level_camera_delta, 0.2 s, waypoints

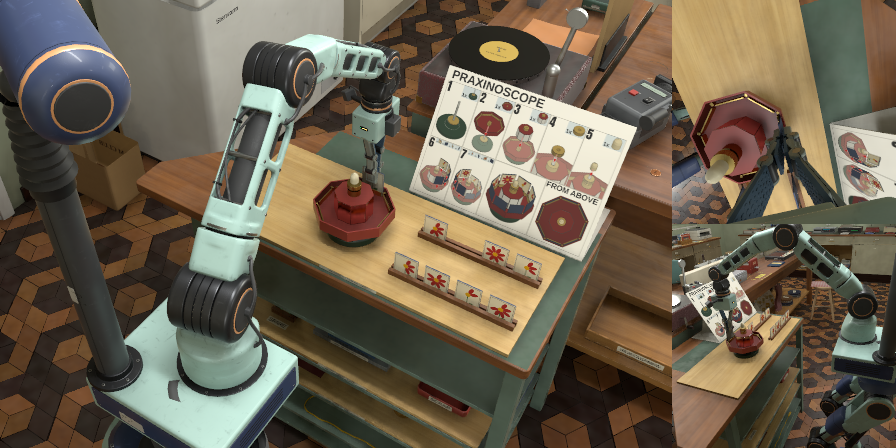R 87 1083 1265, 1 100 0, 53 0 85, 2. Base. Camera 1996, 0 70 71, 100 0 0

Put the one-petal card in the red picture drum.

R500500500500500500510 B500500500
